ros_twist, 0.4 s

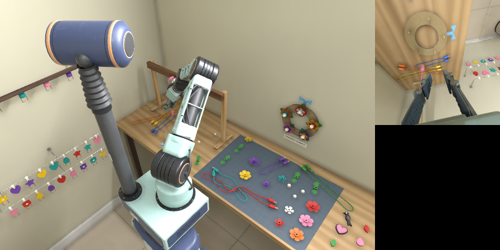R 438 504 205, -5 49 -87, -99 -11 0, 36. Base. Camera -325 -507 1123, 51 57 -65, 71 -70 -7

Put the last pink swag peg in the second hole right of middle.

twist: {linear: {x: 0.017, y: -0.020, z: -0.088}, angular: {x: 0.93, y: -0.13, z: -1.05}}
gripper: {position: 0.036}
cmd_vel: {linear: {x: 0.000, y: 0.000}, angular: {z: 0.000}}
